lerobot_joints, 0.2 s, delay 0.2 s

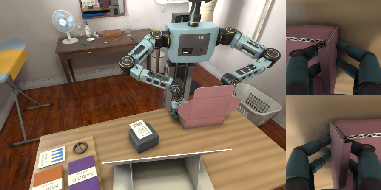R joints 65 50 -91 114 72 -70 -28, 392 -132 795, 0 17 -99, -4 98 17, 4, tips 19 -10 127, 19 10 128, -19 10 128, -19 -9 127. L joints 69 45 -95 116 70 -70 -14, 380 97 801, 1 -17 -99, -5 98 -17, 9, tips 18 11 126, 19 -13 128, -19 -13 128, -19 11 126. Torso joints 677. Base. Camera 1134 -413 1520, -80 6 -60, 9 100 -2
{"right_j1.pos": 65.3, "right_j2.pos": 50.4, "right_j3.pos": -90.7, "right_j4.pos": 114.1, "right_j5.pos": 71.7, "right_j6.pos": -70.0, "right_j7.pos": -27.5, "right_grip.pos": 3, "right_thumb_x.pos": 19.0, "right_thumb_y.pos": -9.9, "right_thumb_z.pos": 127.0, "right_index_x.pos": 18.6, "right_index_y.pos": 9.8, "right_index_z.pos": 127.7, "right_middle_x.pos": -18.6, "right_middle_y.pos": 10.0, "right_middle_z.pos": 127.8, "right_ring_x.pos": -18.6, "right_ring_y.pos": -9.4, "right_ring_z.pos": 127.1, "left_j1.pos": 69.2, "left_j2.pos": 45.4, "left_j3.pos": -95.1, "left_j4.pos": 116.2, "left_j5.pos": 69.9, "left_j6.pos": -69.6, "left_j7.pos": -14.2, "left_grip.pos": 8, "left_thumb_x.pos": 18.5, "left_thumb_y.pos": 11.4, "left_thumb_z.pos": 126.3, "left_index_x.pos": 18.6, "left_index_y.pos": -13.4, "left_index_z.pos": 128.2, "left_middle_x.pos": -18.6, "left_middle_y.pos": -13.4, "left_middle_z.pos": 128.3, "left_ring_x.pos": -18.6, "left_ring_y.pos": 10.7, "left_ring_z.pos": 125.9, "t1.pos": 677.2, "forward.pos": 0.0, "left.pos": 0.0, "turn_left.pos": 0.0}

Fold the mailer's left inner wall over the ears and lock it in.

{"right_j1.pos": 64.9, "right_j2.pos": 50.0, "right_j3.pos": -90.9, "right_j4.pos": 113.3, "right_j5.pos": 71.7, "right_j6.pos": -69.5, "right_j7.pos": -28.0, "right_grip.pos": 4, "right_thumb_x.pos": 19.0, "right_thumb_y.pos": -12.0, "right_thumb_z.pos": 127.0, "right_index_x.pos": 18.6, "right_index_y.pos": 12.0, "right_index_z.pos": 127.7, "right_middle_x.pos": -18.6, "right_middle_y.pos": 12.1, "right_middle_z.pos": 127.8, "right_ring_x.pos": -18.6, "right_ring_y.pos": -11.5, "right_ring_z.pos": 127.1, "left_j1.pos": 69.1, "left_j2.pos": 45.6, "left_j3.pos": -95.0, "left_j4.pos": 115.9, "left_j5.pos": 70.4, "left_j6.pos": -69.3, "left_j7.pos": -15.1, "left_grip.pos": 0, "left_thumb_x.pos": 18.5, "left_thumb_y.pos": 14.1, "left_thumb_z.pos": 127.9, "left_index_x.pos": 18.6, "left_index_y.pos": -1.7, "left_index_z.pos": 122.7, "left_middle_x.pos": -18.6, "left_middle_y.pos": -2.7, "left_middle_z.pos": 122.8, "left_ring_x.pos": -18.6, "left_ring_y.pos": 6.8, "left_ring_z.pos": 126.0, "t1.pos": 676.8, "forward.pos": 0.0, "left.pos": 0.1, "turn_left.pos": 0.0}
